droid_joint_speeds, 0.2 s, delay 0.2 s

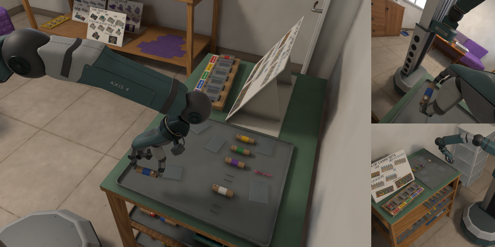R joints 69 66 49 103 -162, 229 -511 91, -19 -2 -98, -11 99 0, 37, tips 15 11 125, 15 81 126, 6 44 65. Torso joints 627. Base. Camera -157 -807 694, 66 31 -68, 43 -90 0

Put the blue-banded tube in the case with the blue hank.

[0.00, 0.00, 0.00, 0.00, 0.00, 0.77, 0.000, 0.000, 0.000, 0.000, 0.000, 0.000, 0.000, 0.000, 0.000, 0.000, 0.222, 0.000, 0.00]
